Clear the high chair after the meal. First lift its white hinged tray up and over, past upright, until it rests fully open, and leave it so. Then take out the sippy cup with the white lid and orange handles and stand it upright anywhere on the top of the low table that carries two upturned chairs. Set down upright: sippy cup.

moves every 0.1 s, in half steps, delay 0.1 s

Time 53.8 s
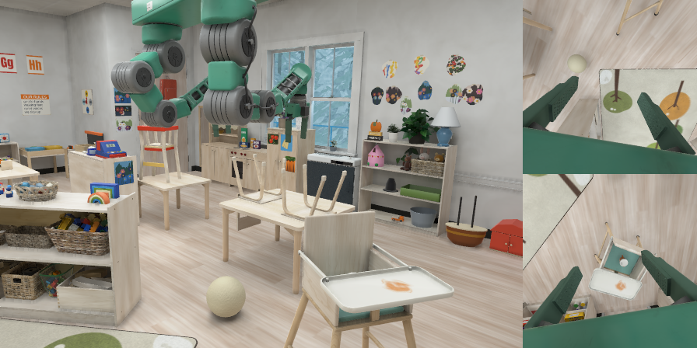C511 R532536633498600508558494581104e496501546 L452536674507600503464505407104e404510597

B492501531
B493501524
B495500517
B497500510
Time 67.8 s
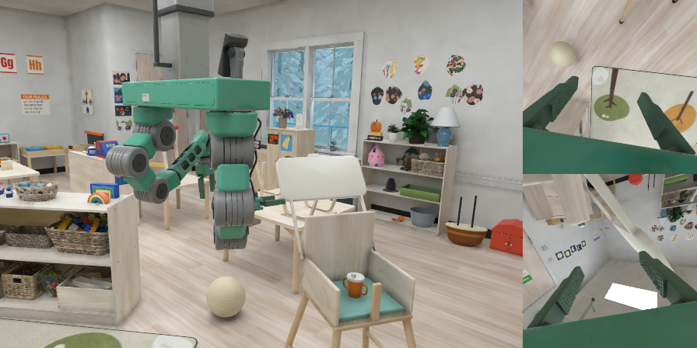C511 R522602640593498537464506593101e477597525 L439606672506600503472505404104e398580592

R518506431554508538500
R518506431554510538500
R518504429556512538500
R518504429556516538500
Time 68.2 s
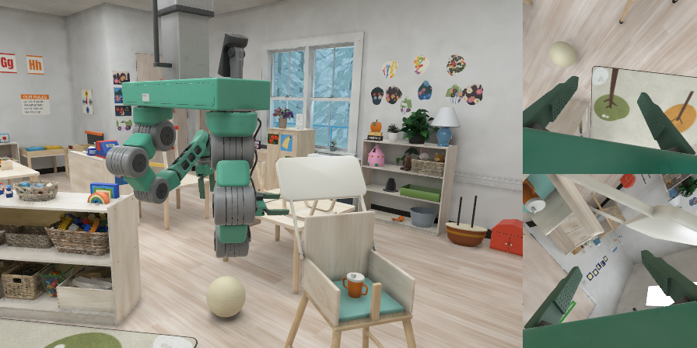C511 R525603626594512533473462589104e479598513 L439606672506600503472505404104e398580592

R518506429554518537500
R518506433554518535500
R520510432554520535500
R527514433554524535500
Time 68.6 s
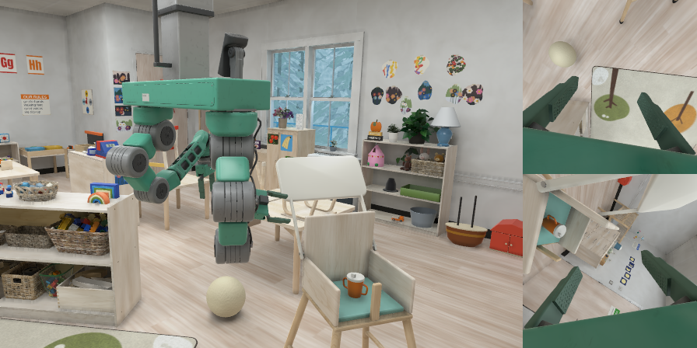C511 R530605611592525529500425566104e481598499 L439606672506600503472505404104e398580592

R531518437554526535500
R536524444551526533500
R541530449553528533500
R548536456551530531500
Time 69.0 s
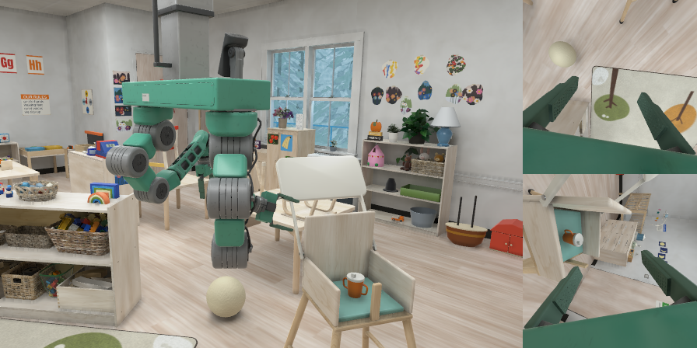C511 R536608600590536524526411537104e480597492 L439606672506600503472505404104e398580592

R550540466551532531500
R551544478551534529500
R553546486551536529500
R552548494549538529500
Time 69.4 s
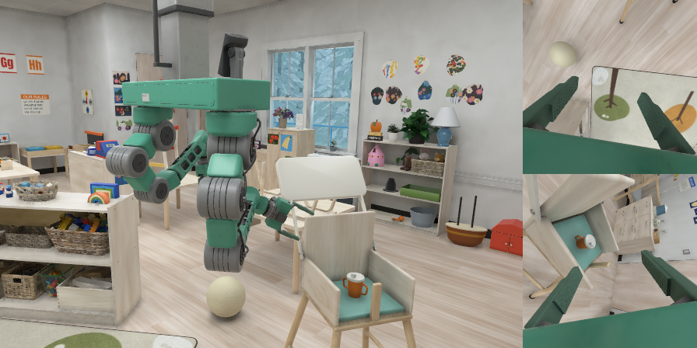C511 R546617594586547519549413496104e477598489 L439606672506600503472505404104e398580592

R550548499548538527500
R549550505547540527500
R550550507546542526500
R548548511544544526500
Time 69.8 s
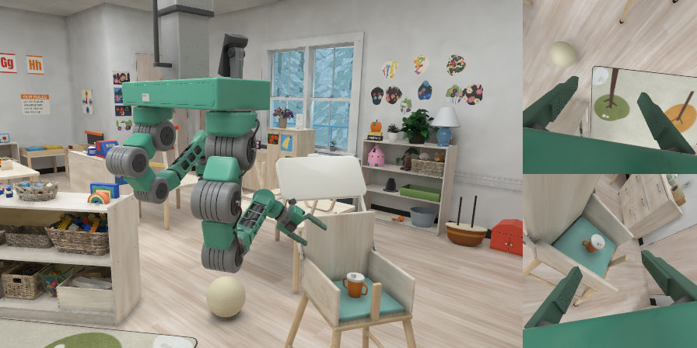C511 R556626594580558514558431456104e475601495 L439606672506600503472505404104e398580592

R548550513544546524500
R547548515544548522500
R547550515542548522500
R547548515540550522500
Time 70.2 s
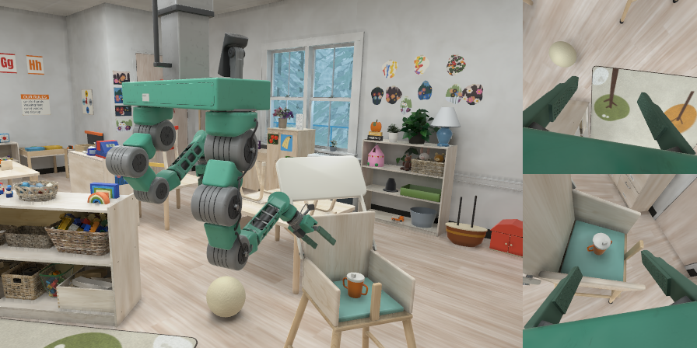C511 R565636597573568508546459421104e478603506 L439606672506600503472505404104e398580592

R549548515539550520500
R553554518537552519500
R560562521535552519500
R571568526528542514500
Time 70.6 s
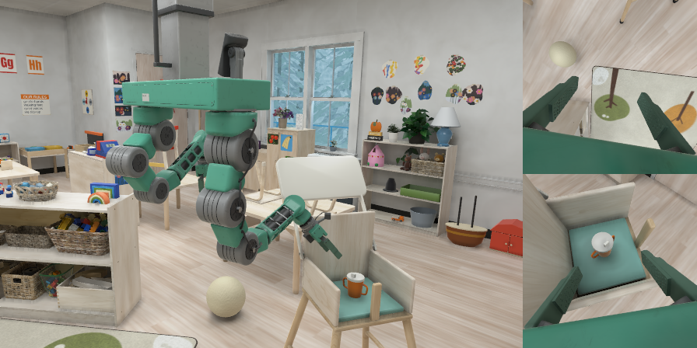C511 R577649601563577502514491401104e486604520 L439606672506600503472505404104e398580592

R577568527520528509500
R566560523509514505500
R549542517
R524524511
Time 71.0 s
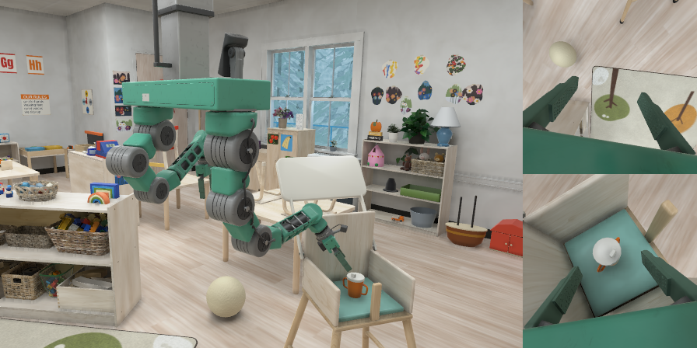C511 R590659606560580500500500400104e494603529 L440606672506600503472505404104e398580592

R508510503
hold
R500500500500500500500
R500498500
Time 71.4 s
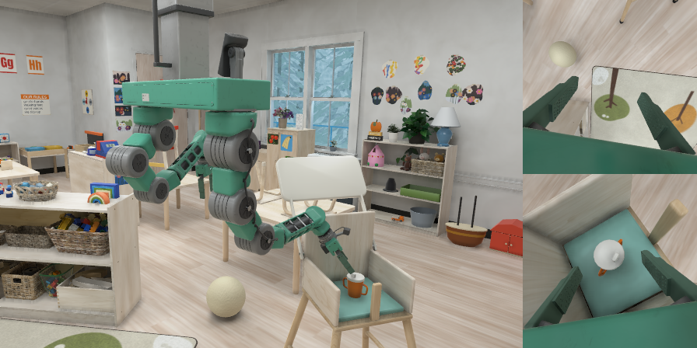C511 R592662606560580500501499400104e496602532 L439606672506600503472505404104e398580592

hold
R502510500
R508528501
R519554503
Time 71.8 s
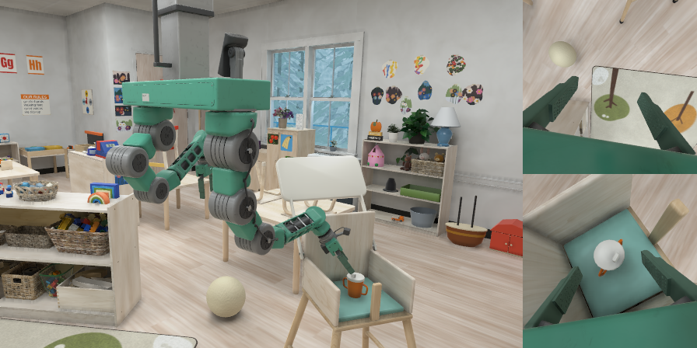C511 R592663606560580500501499400104e496602532 L439606672506600503472505404104e398580592

R529578504
R533594503
R533590503
R527574502502500498460
